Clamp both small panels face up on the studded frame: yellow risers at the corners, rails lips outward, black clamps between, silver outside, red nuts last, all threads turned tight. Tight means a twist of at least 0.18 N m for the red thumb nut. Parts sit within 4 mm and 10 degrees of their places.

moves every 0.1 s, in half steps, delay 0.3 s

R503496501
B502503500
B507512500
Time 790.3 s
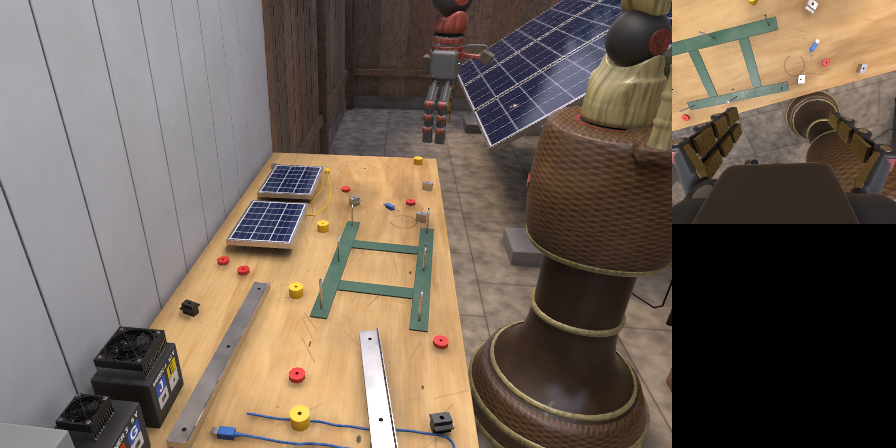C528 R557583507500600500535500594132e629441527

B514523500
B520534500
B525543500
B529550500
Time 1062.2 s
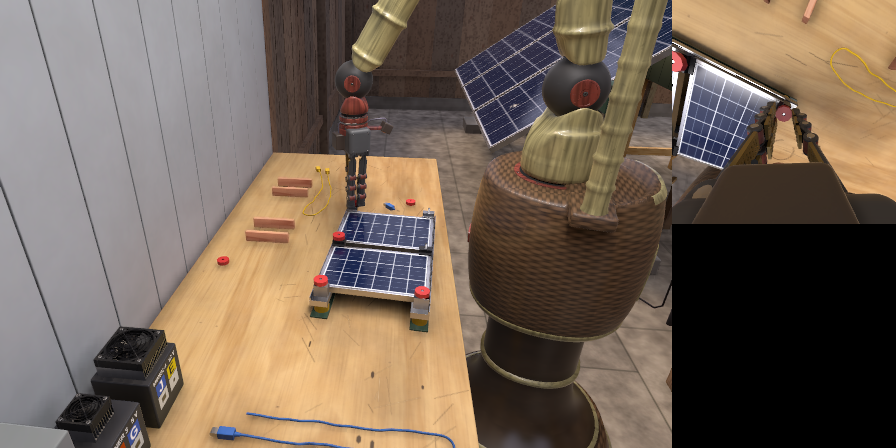C528 R510625515501600500478500597025e570471508

R501498502500612500500
R501498502498598501500
R503498501500578500500
R503498501500546500500
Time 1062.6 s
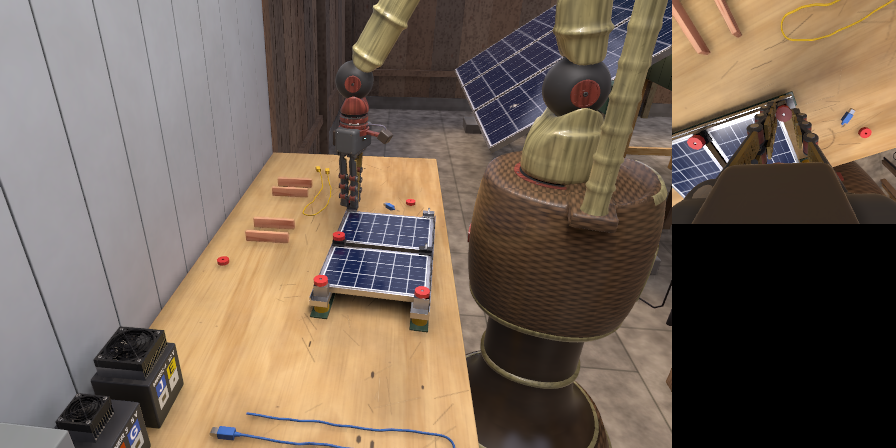C528 R509625514500600500563500578026e570471508

hold
hold
R503498501501506502516
hold
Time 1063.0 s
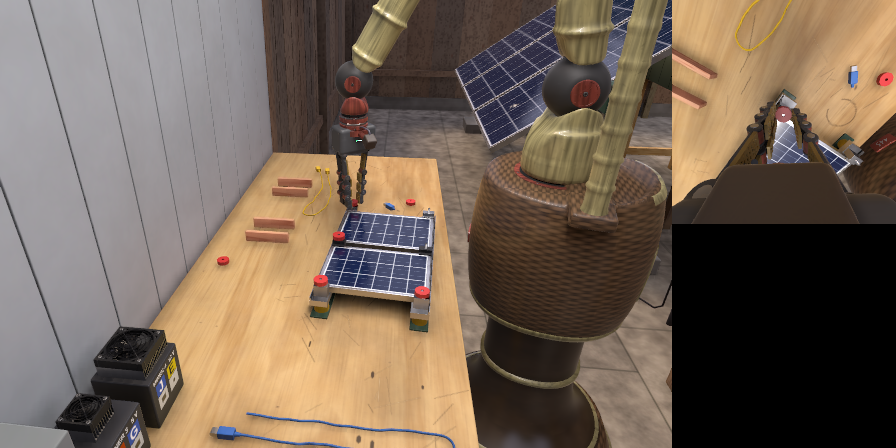C528 R509625514500600500590500544024e570471508

hold
R501498502498502501500
hold
hold
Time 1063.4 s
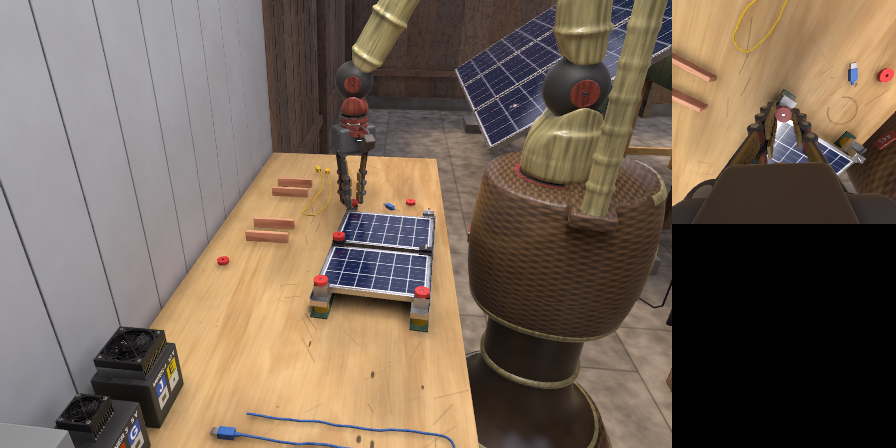C528 R509625514500600501591500542024e570471507

hold
hold
hold
hold
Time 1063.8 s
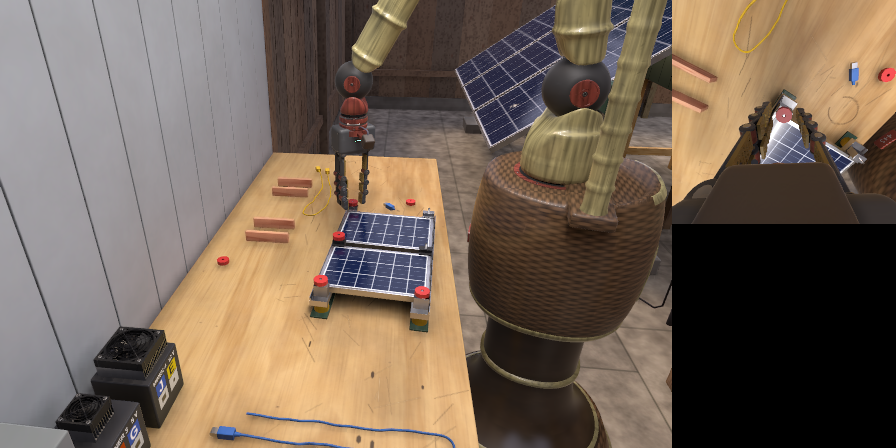C528 R509626515500600500591500541040e570471508

R500482500
R493466495500496500503
R470462480500486500500
R445470465500476500500
R420486454500466500500
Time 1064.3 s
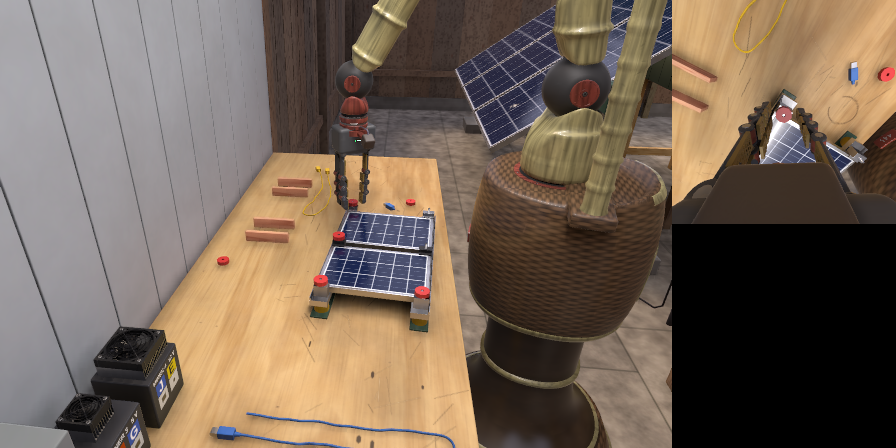C528 R509624514500600500591500542040e571469507

R407500448500460500500
R405512444500460500500
R405516444498460501500
R407516443499460503500
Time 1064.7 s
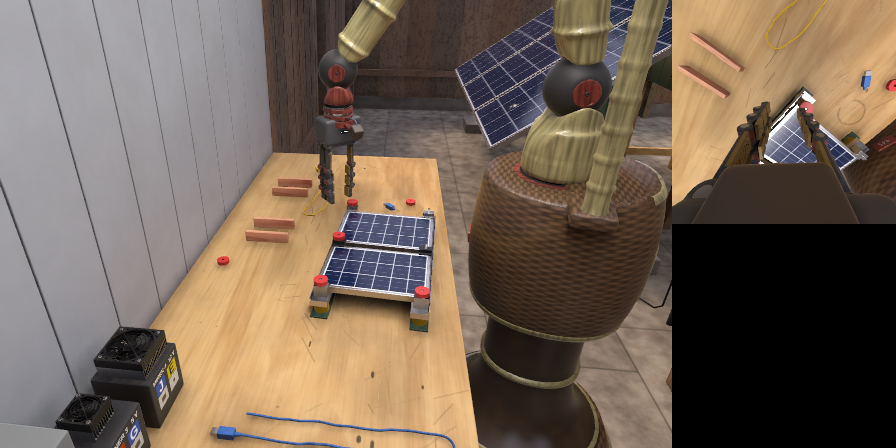C528 R495619506500600500581500559043e563473503

R405516444499458503500
R405516444499458503500
R405516444498460501500
R406516446498460501500
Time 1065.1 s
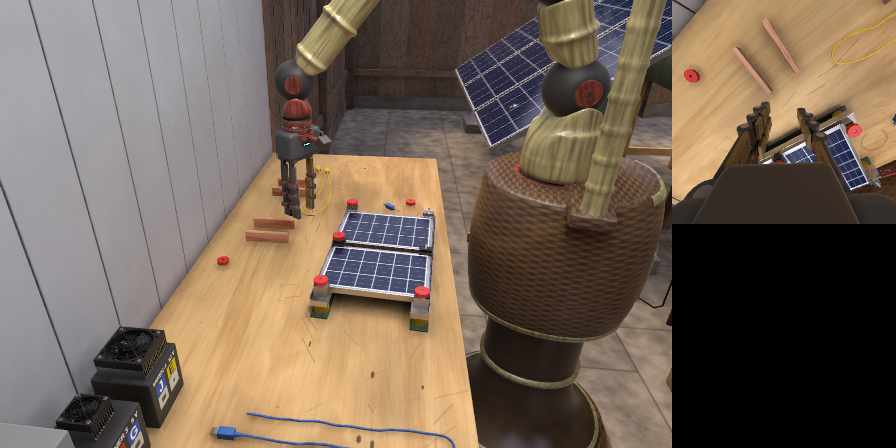C528 R474623494501600501560499580043e549483497

R406516446499460503500
R413516451499462503500
R425512456499466503500
R444508468498476504500
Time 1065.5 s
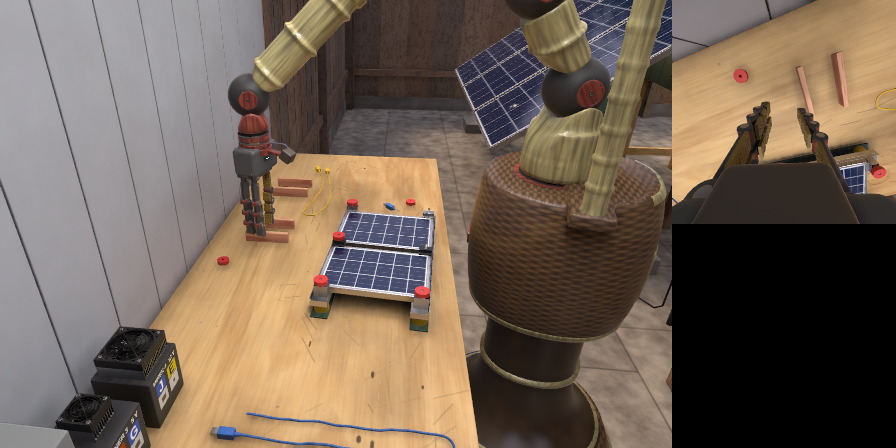C528 R453627482501600501533499594043e536497491

R465502479498484504500
R486498492
hold
R503496501
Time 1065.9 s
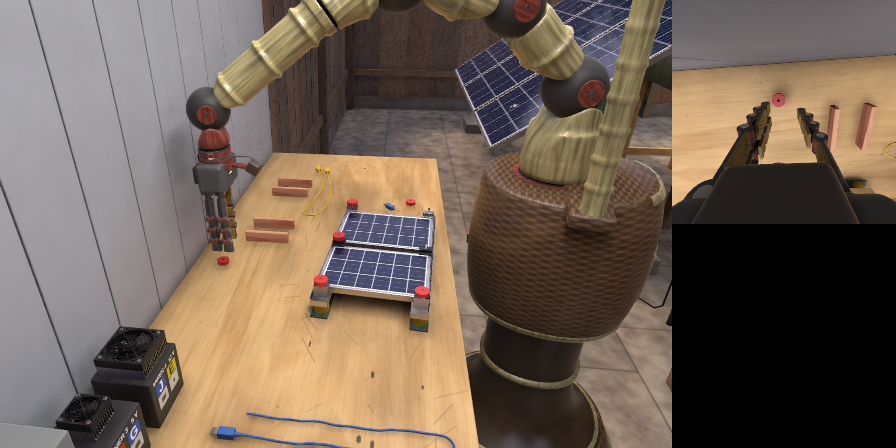C528 R438631473501600500512500599043e528508487

hold
R501500502
R501516502
R503532501
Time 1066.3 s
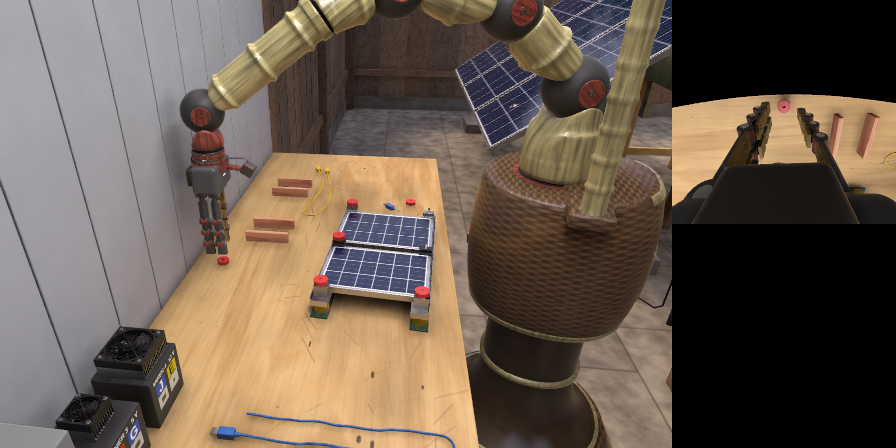C528 R437631473500600500510500600043e528509487

R504544502
R503540501500498500471
R503524501
R503506501
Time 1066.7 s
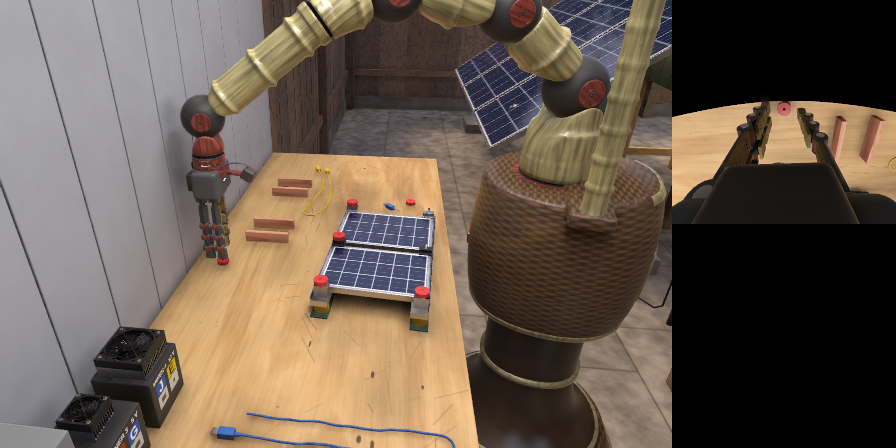C528 R437636473500600500510500600043e526513487

R503496501
hold
hold
hold
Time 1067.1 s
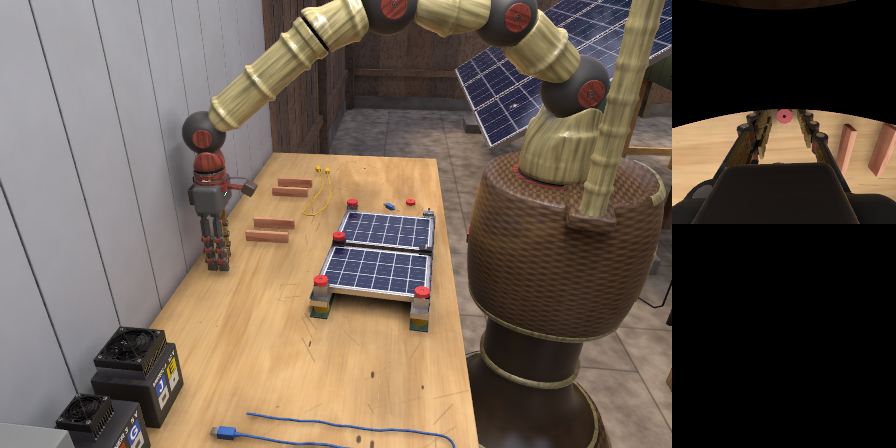C528 R437641473500600500509500600042e525515486

hold
hold
R505478501
R510460501500494500500
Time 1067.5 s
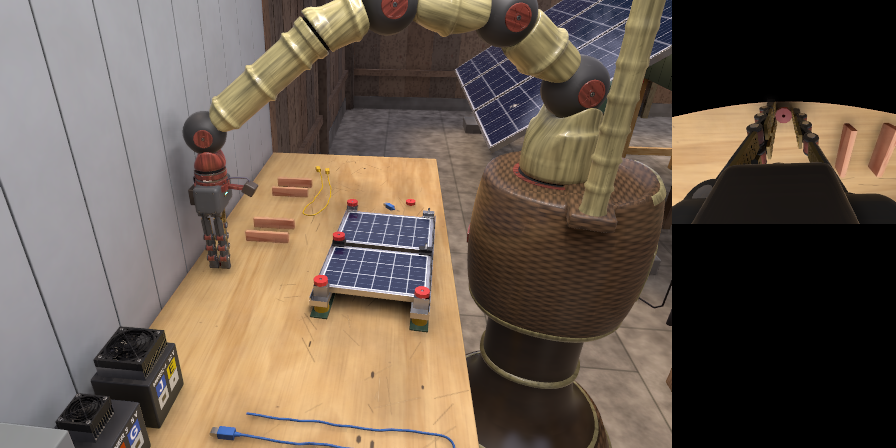C528 R437641473500600500509500600025e525515486

R532444500501472502500
R561442497500450500500
R580448495500432500500
R589462494501420497500
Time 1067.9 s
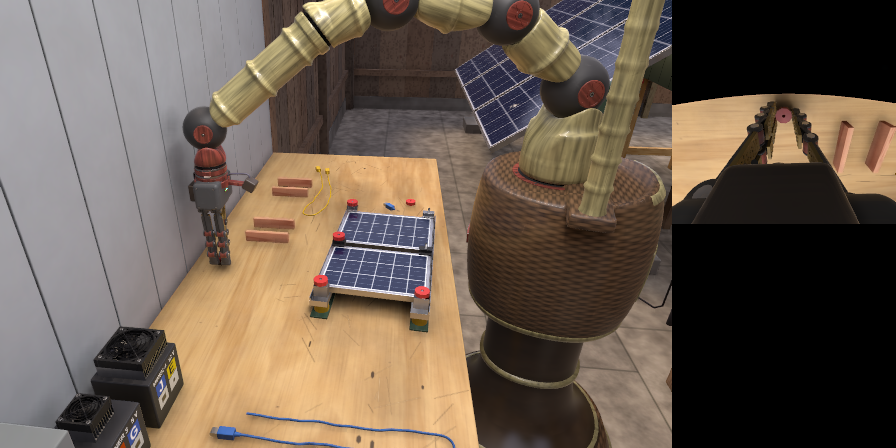C528 R438636473500600500505500600024e528509487

R594472494501416497500
R594472494501416497500
R595472493502416499500
R595472493500414500500
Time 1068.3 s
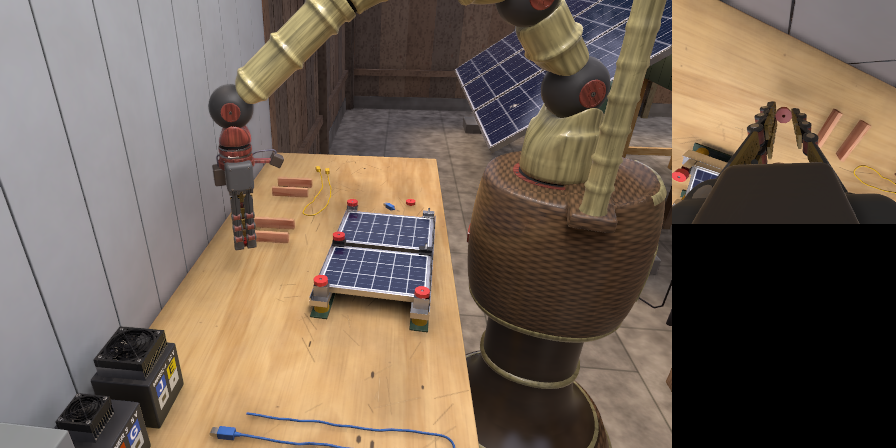C528 R455627471499600500454499589024e540493486

R596472495499414498500
R595474496501416497500
R594482494501416497500
R594488494501416497500
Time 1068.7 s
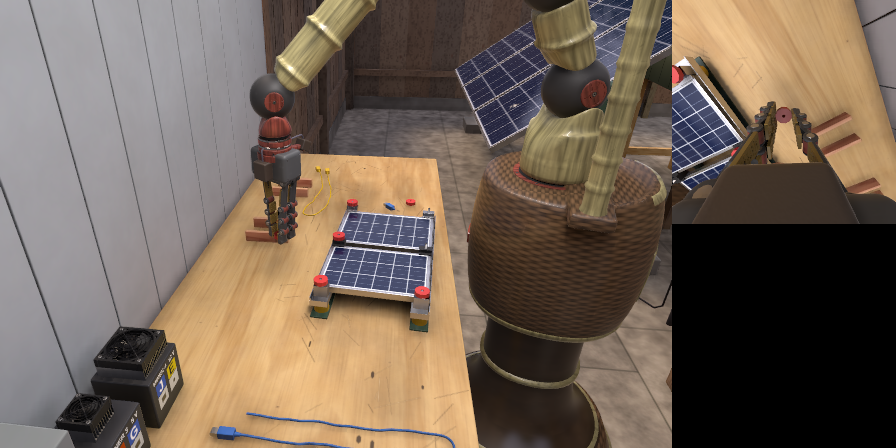C528 R475622470499600500411499545024e554480486

R594494494501416497500
R595496493502416499500
R595496493500416500500
R594496494499416498500
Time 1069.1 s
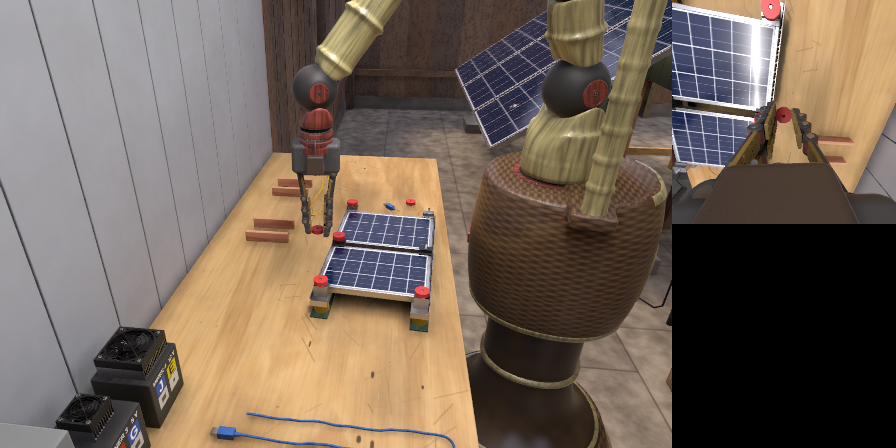C528 R492619468499600500400499492024e563474486

R594496494499416498500
R594498494501414497500
R594498494501414497500
R594500494499416498500
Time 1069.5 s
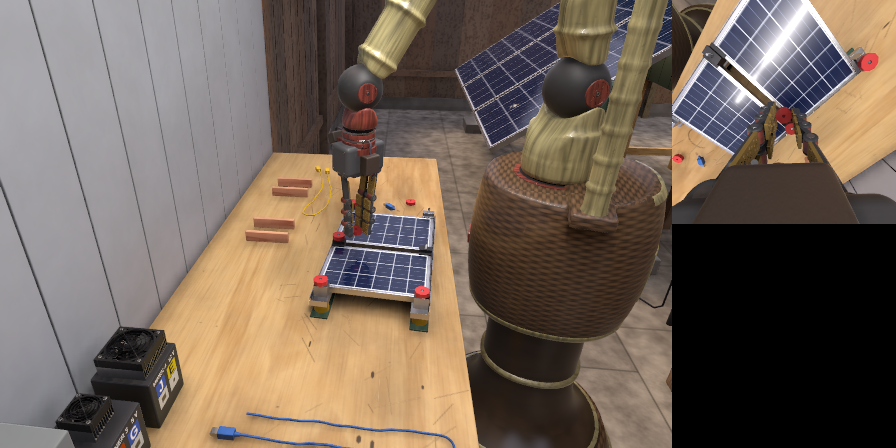C528 R515619467499600500429500429024e578467486

R590502496499420498500
R583504495500426500500
R565504497499444498500
R543502498499464498500
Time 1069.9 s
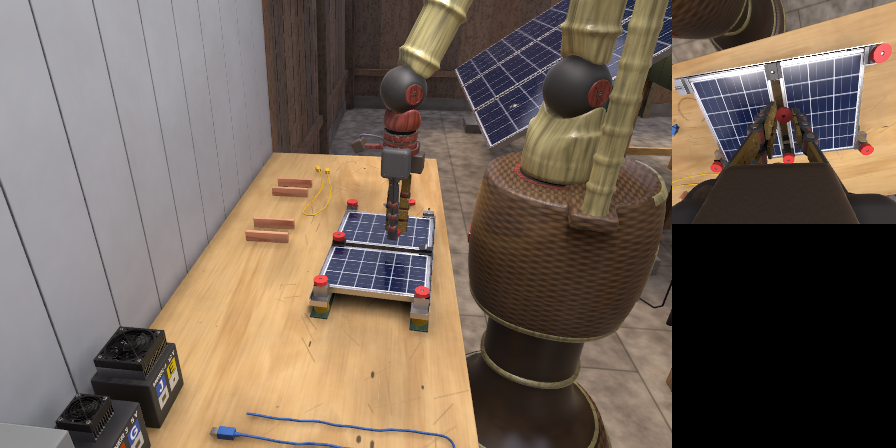C528 R535620465499600500484500401024e590463487

R521500500499482498500
hold
hold
R501496502500500500500
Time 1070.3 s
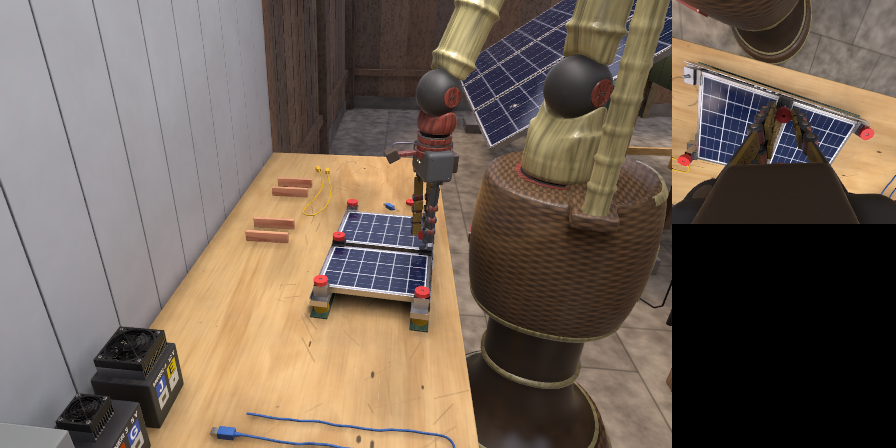C528 R546621464500600500521500402024e595462487

hold
R501504502
R501514502
R501516502
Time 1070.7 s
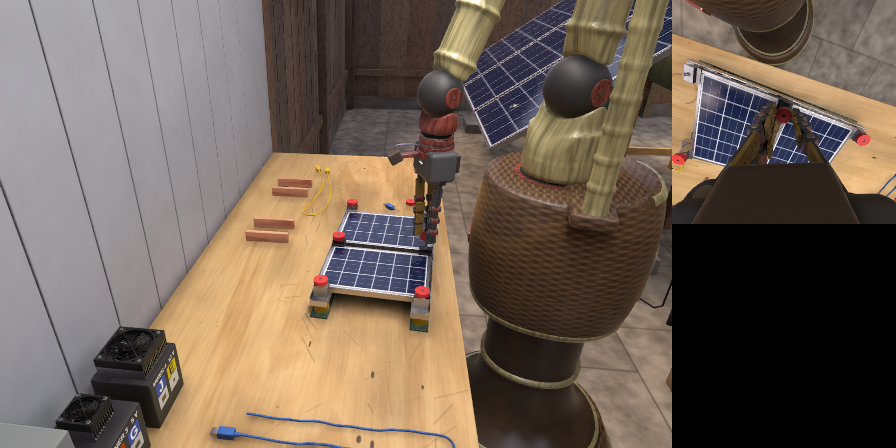C528 R547621464500600500522500402024e594462487

R503512501
R503510501
hold
hold
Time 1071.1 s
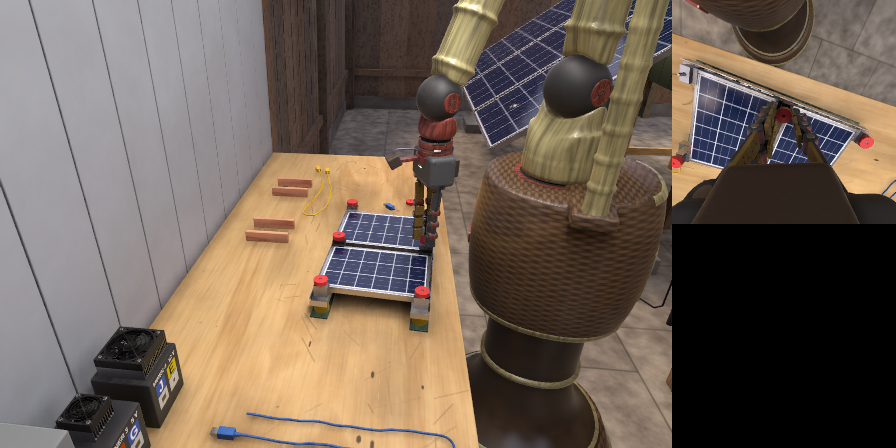C528 R546623464500600500522500402024e592463486

hold
hold
hold
R501500502
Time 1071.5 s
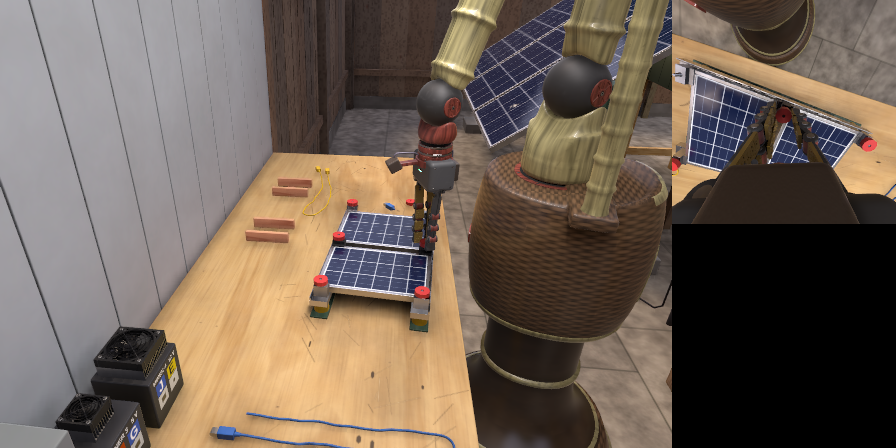C528 R547625464500600500522500402024e591464486

R501504502500506500500
R501502502501530502500
R501500502500560500500
R501500502500588500500
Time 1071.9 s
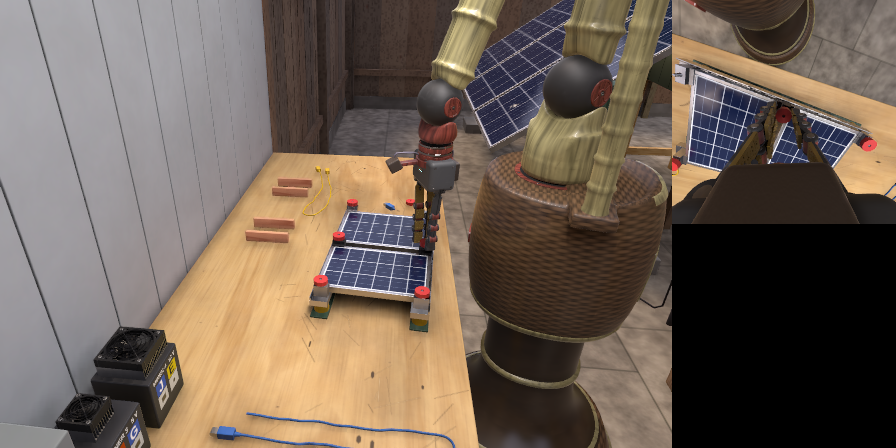C528 R547625464500600500520500402024e591464485

R501500502501608502500
R501500502500620500500
R501502502500622500500
R501502502500622500500
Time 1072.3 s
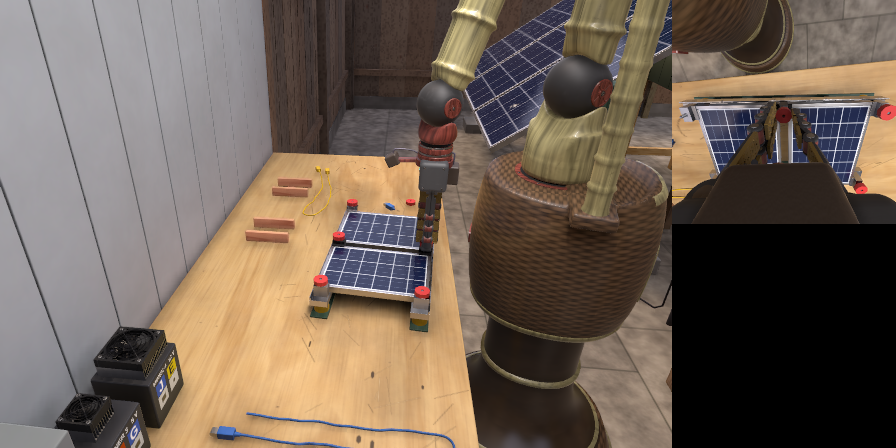C528 R547625464500600500473500404024e591464485

R503502501500622500500
R503502501500620500500
R504502502500620500500
R503502501500622500500
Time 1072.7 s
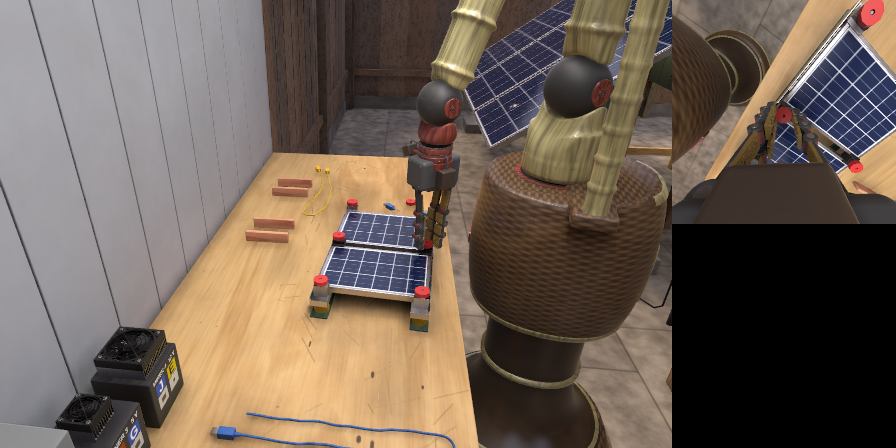C528 R546625464500600500408500461024e591464485

R503502501500622500500
R503502501500622500500
R503502501500622500500
R503502501500620500500
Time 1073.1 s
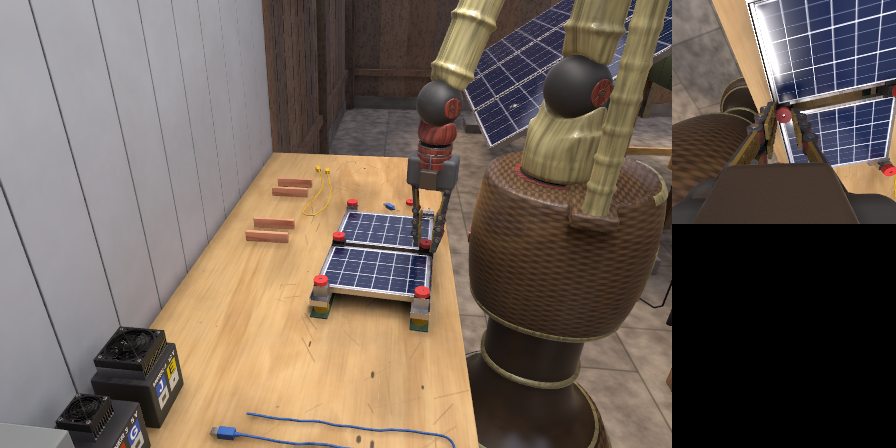C528 R546625464500600500417500556024e591464485

R503502501500620500500
R503502501500622500500
R503502501500622500500
R503502501500622500500
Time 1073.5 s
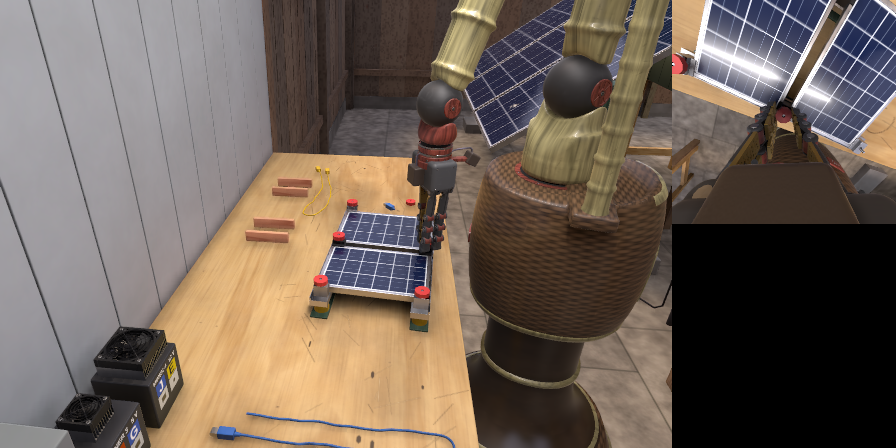C528 R546625464500600500490500600024e590464485

R503502501500622500500
R502502499501622502500
R502502499501620502500
R502502499500620500500
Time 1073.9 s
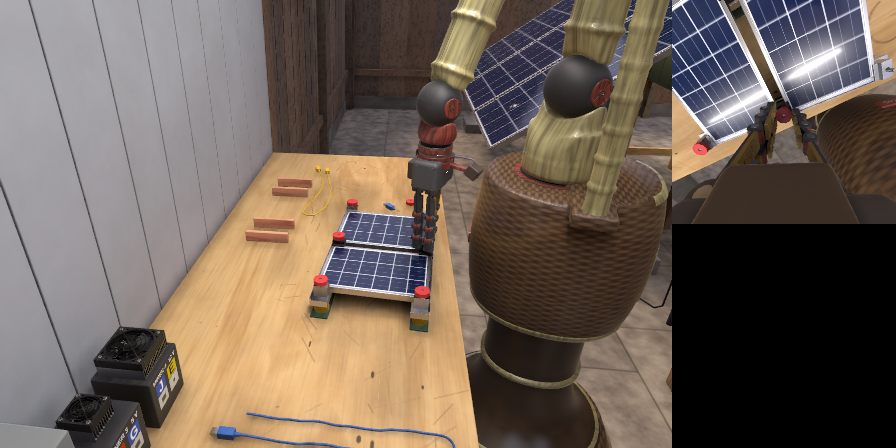C528 R547625464500600500571500570024e590464485

R502502499500622500500
R500502500500622500500
R501502502500618500511
R501502502501602502500
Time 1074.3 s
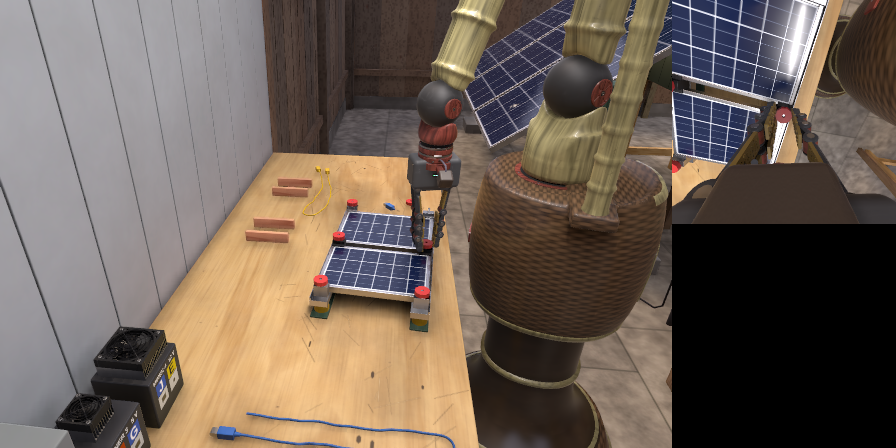C528 R547626464500600500599500489024e590464485

R501502502501578502500
R501502502500546500500
hold
hold
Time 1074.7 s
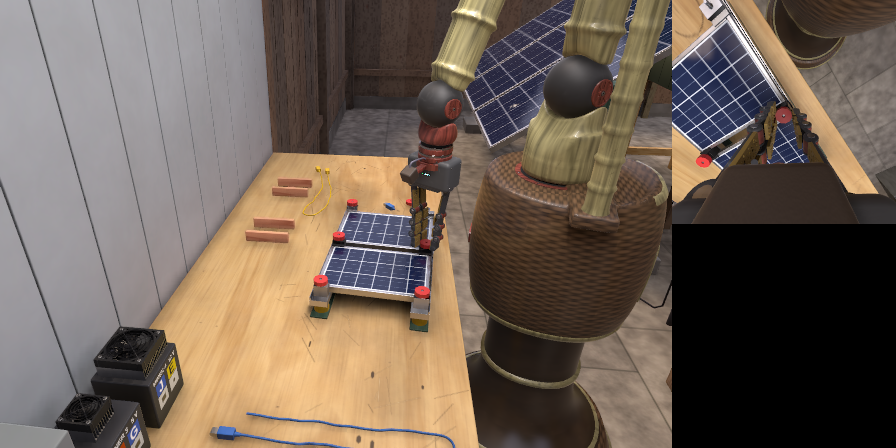C528 R546626464500600501567500425029e590464485

hold
hold
hold
R503496501498470501500
